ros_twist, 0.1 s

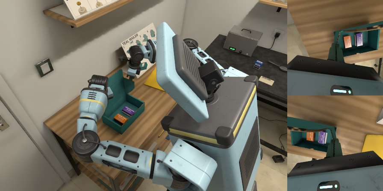R 594 -145 1002, 18 8 -98, 43 -90 1, 2. L 590 108 1001, 19 -9 -98, -41 -91 0, 2. Base. Camera 1 549 1802, 40 -57 -72, -81 -58 1

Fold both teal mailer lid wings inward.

right_twist: {linear: {x: 0.018, y: 0.038, z: 0.002}, angular: {x: 0.03, y: 0.04, z: -0.75}}
right_gripper: {position: 0.000}
left_twist: {linear: {x: 0.010, y: -0.030, z: 0.001}, angular: {x: 0.04, y: -0.05, z: 0.75}}
left_gripper: {position: 0.000}
cmd_vel: {linear: {x: 0.000, y: 0.000}, angular: {z: 0.00}}
